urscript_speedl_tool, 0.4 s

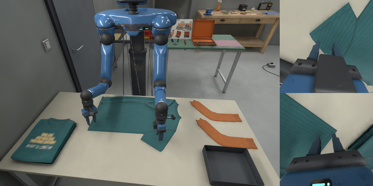R -376 854 755, -2 99 -15, -77 -11 -63, 38. L 107 852 620, -2 99 -16, -13 16 98, 43. Base. Camera 907, -2 62 79, 100 3 0

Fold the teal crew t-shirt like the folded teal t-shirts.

speedl(in_tool([0.010, 0.008, 0.054, 0.20, -0.18, 0.02]), a=5) # right
rq_move(160) # right
speedl(in_tool([0.019, -0.059, 0.063, -0.28, -0.08, 0.05]), a=5) # left
rq_move(147) # left
set_base([0.000, 0.000, 0.000])
